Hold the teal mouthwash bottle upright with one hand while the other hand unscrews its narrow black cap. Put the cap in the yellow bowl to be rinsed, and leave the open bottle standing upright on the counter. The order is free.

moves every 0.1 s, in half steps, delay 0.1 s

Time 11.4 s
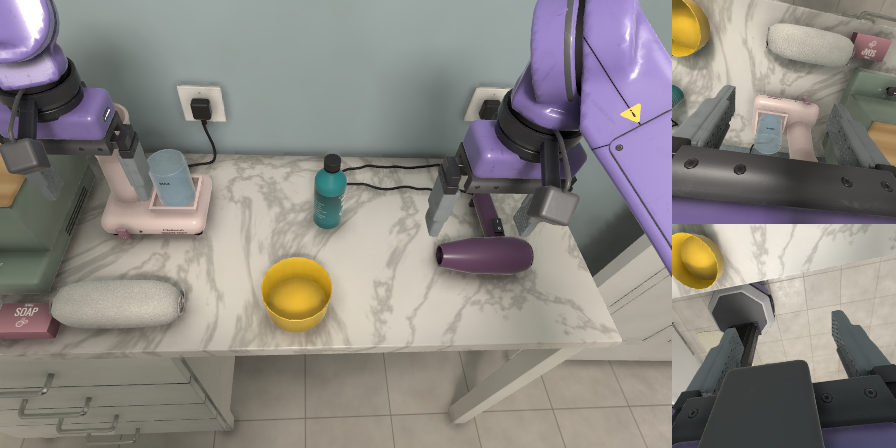C554 R548596315500600500600500505094e579572243 L438605328500600500400500496094e388530263

hold
R500506500 L500506500
R500520500e500518500 L500520500e500518500
R500538500e500538500 L500538500e500536500
R500556500e500554500 L500554500e500552500
R500564500e501560498 L500564500e500558500
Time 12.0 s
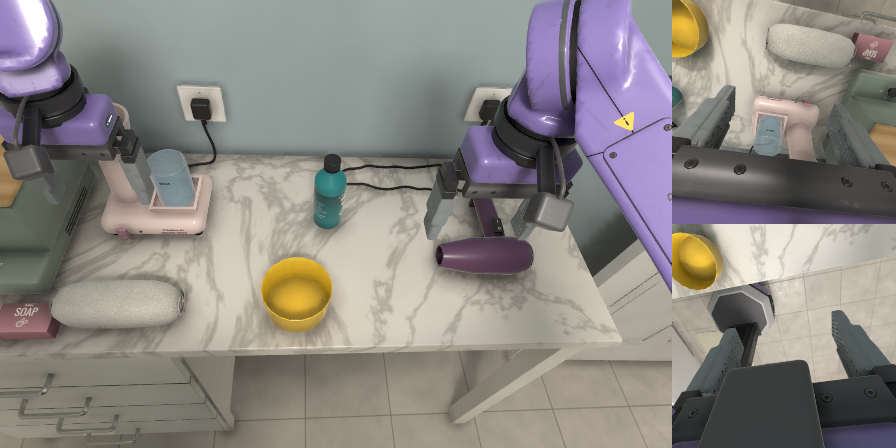C554 R548599315500600500600500505094e579574243 L438608328500600500400500496094e388532263

R500564500e501560498 L500564500e500558500
R498552499e500556500 L498554499e498556499
R498534499e499542502 L498536499e499546497
hold
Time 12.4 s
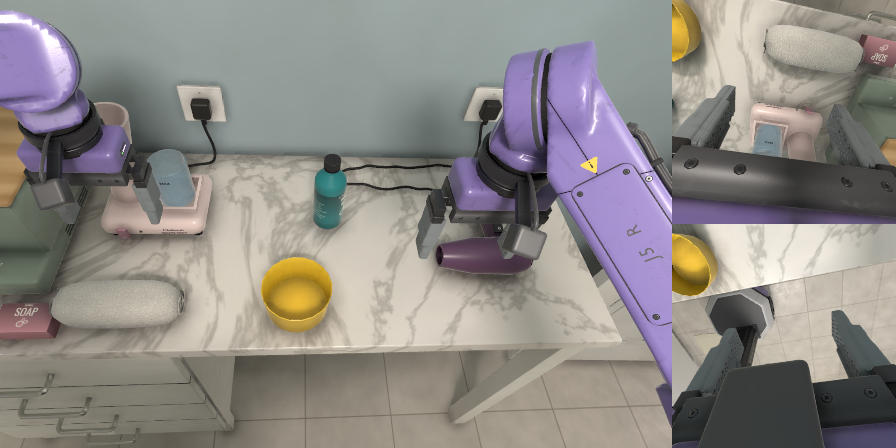C554 R548609315500600500600500505094e579584243 L438618328500600500400500496094e388542263

hold
L500500500
hold
hold
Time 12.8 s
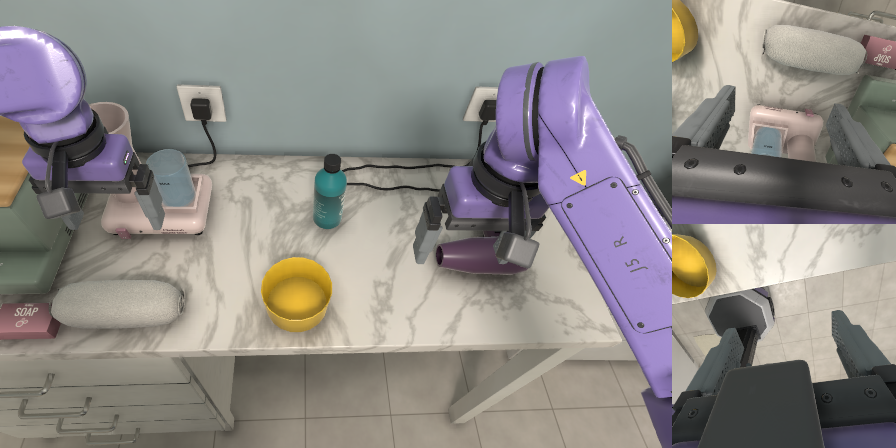C554 R548611315500600500600500505094e579587243 L438620328500600500400500496094e388545262

R498502503500500500466 L503504502501498498500
R491504515 L523514512507482493500
R478506531 L548526525513464482500
R467510550 L577540538521442470500
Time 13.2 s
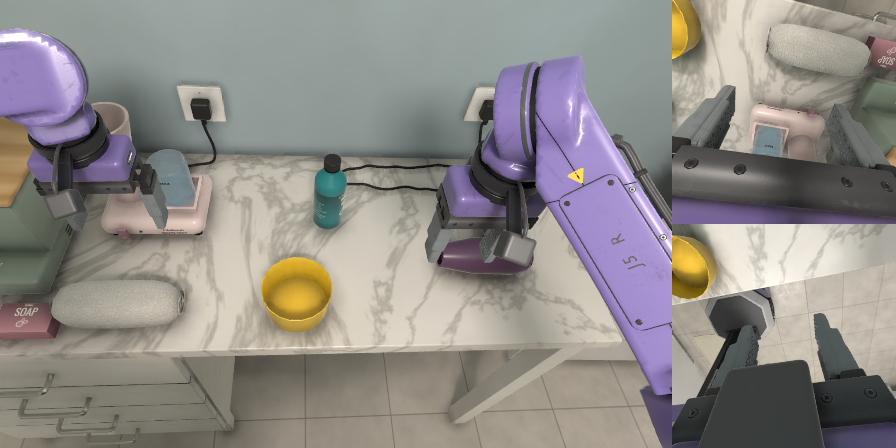C554 R547611316500600500600500505060e579587243 L439621329502600502400502491094e389545263

R456512564 L596550550524426461500
R449514575 L605552555523416451500
R446514577 L605552558520412444500
R446514577 L602548556516414439500
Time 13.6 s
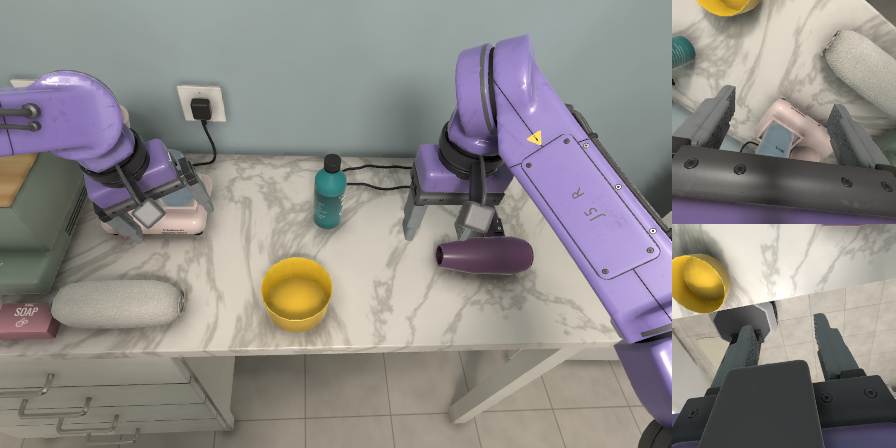C554 R540613327500600499600500505060e573579254 L457630337522595520419529450094e398547263

R446516577 L597546555512416435500
R446516577 L592540552508418430500
R446514577 L586538551506422426500
R445514579 L582536550501426423500
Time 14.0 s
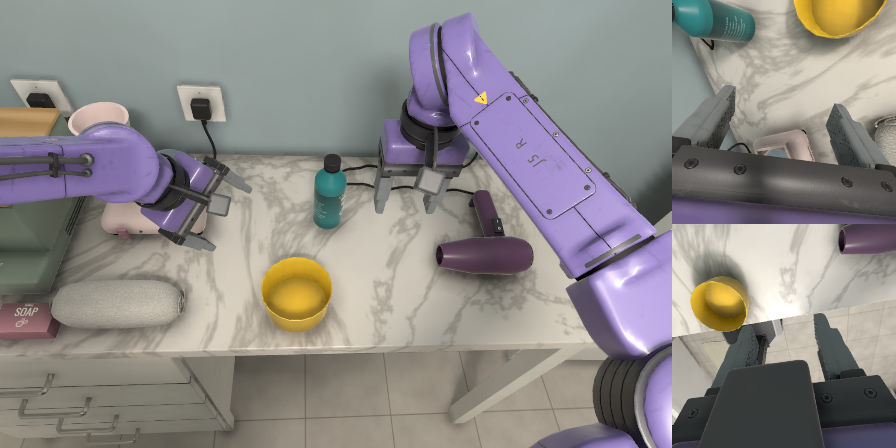C554 R532616338500600499600500505060e567576262 L470636345539584537458552426094e404549264

R445514579 L577532547496430418500
R445514579 L572530544491436415500
R446514577 L567526544489440411500
R446514577 L562524541486446409500e428612599
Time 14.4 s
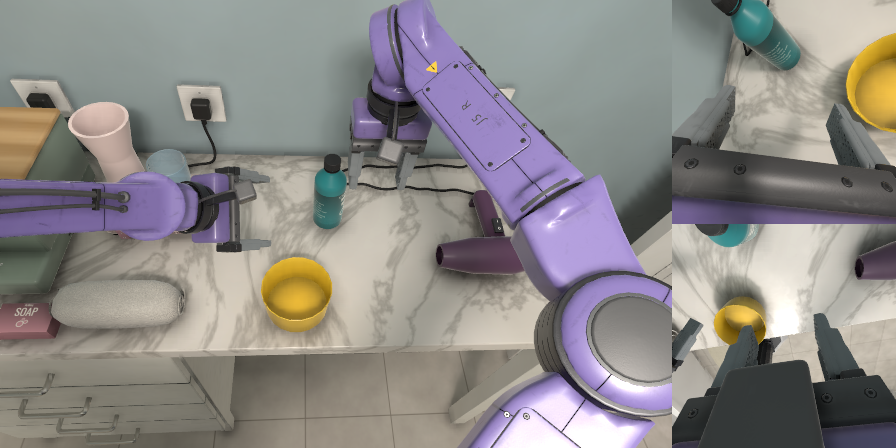C554 R524618351500600499600500505060e557574273 L483641352555564553513556418094e406556272

R446514577 L555520541483452405500e417644601
R446514577 L548518537480458403500
R448514576 L540514539480464403500
R455512566 L532512536482472418500
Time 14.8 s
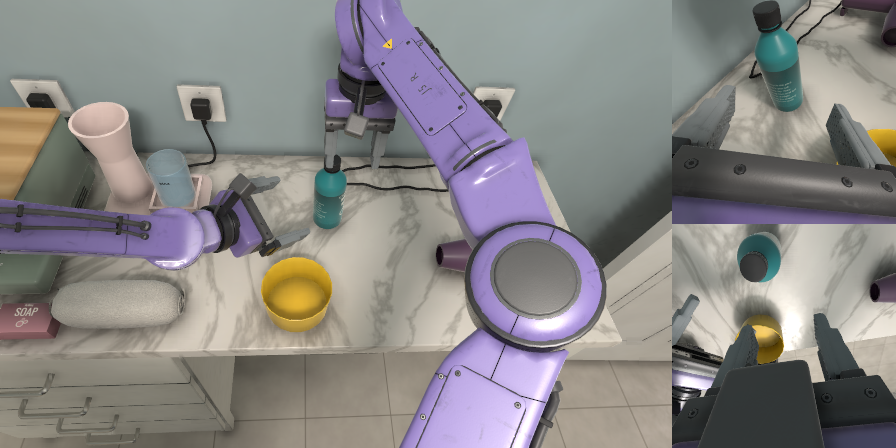C554 R515620363500600499600500505060e544575284 L493645358567539564557528423094e395576287

R464510551 L522512533487482438500
R478504531 L514508523493490463500
hold
L502500504
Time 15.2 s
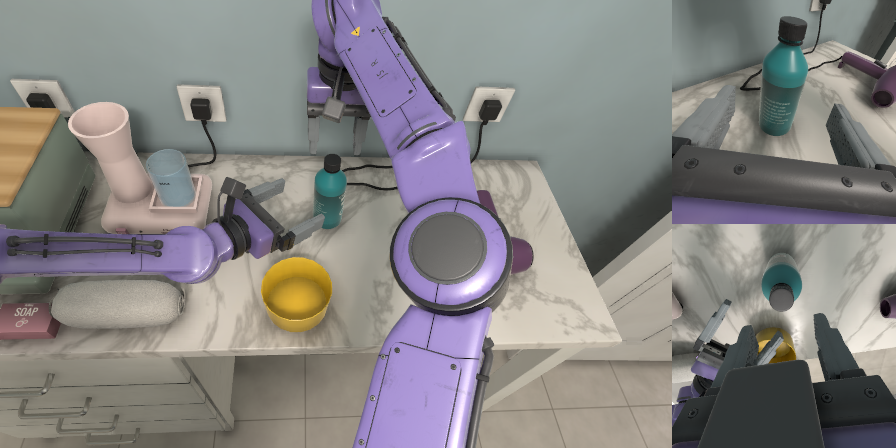C554 R509622371500600499600500505060e532578291 L497647363570521568570501428094e388601293

R500500500
hold
hold
R501510510 L516504517
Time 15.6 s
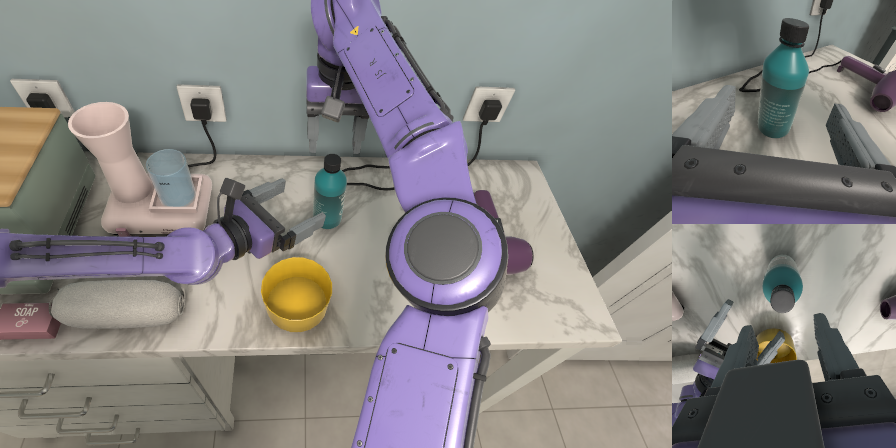C554 R509622372500600500600500505060e531578291 L497647363570520569570500429094e388604293

R501522517 L534508533
R502540520 L553514551
R501552517 L563518562
R501556510 L564518563
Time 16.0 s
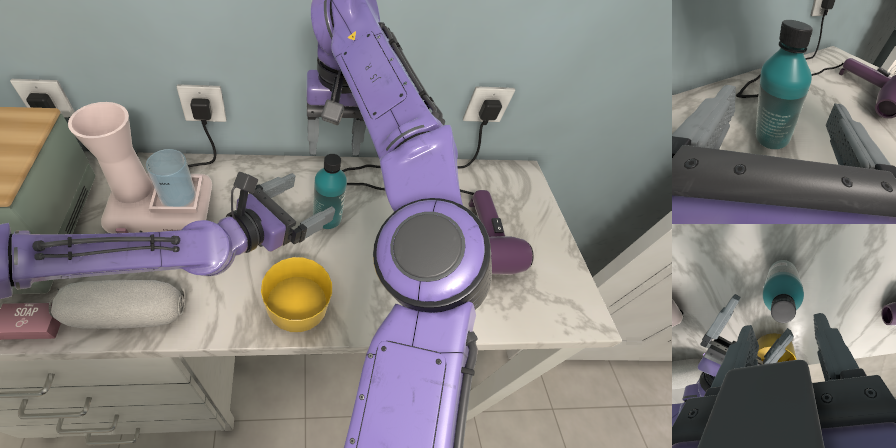C554 R509627374500600500600500505060e528581293 L504648370570520569570500429094e397609293

R501550506 L559516557
R499542502 L547512545
R499530502 L535510535
R497520501 L520508521
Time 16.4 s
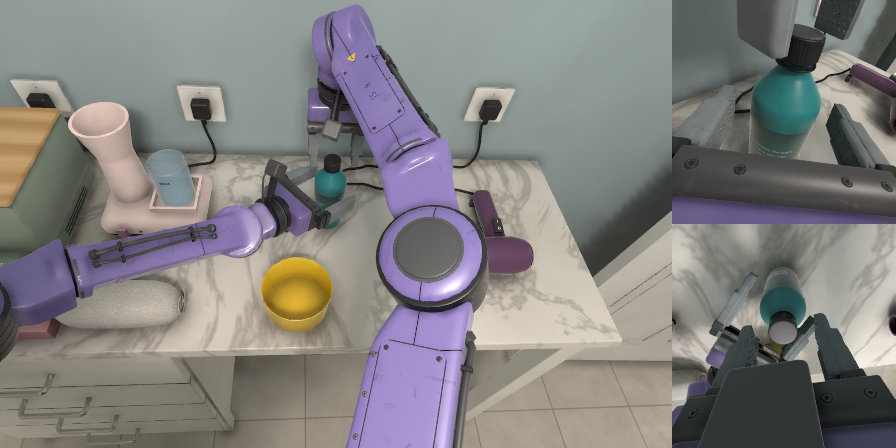C554 R510634375500600500600500505060e529584294 L512651377570520568570500428094e410615289

hold
hold
hold
hold
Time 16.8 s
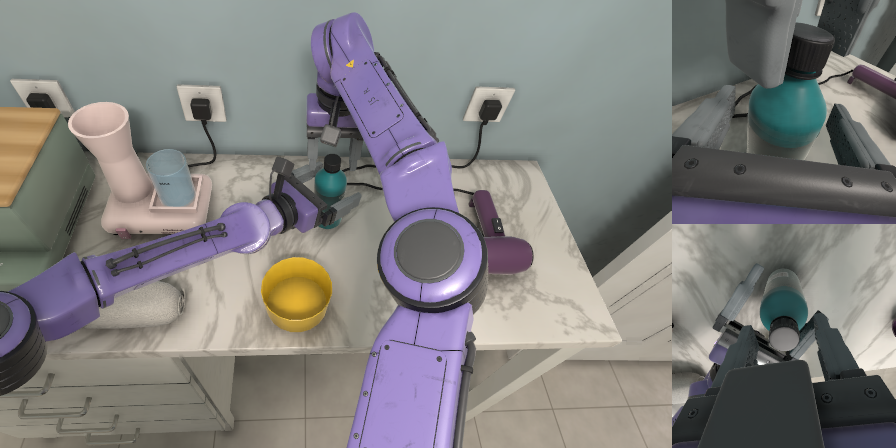C554 R509636375500600500600500505060e530585294 L514651379570520569570500429094e417619285

hold
R501500498501500498460 L500500500500500500460
R501500498501500498460 L500500500500500500460
R500498500500500500460 L500500500500500500461
R500498500500500500490
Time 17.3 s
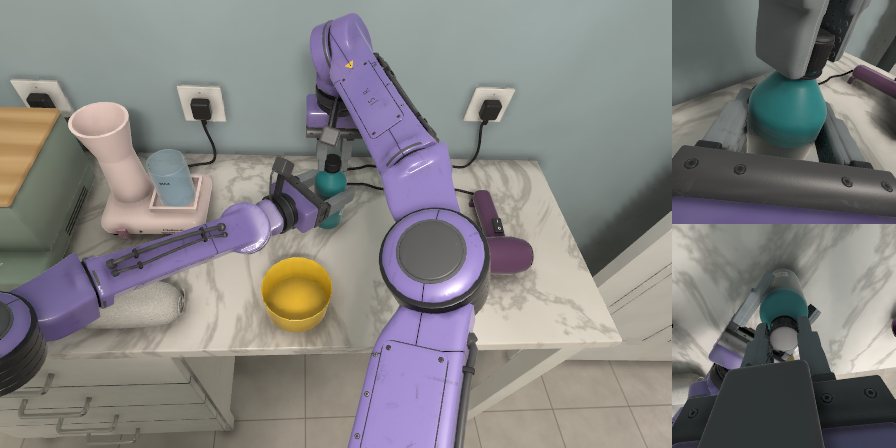C554 R509636375500600500600500505028e530585294 L514651380570520569570500429062e417619285

R500498500500500500490
R500498500500500500490
R500498500500486500500
R500498500500464500500
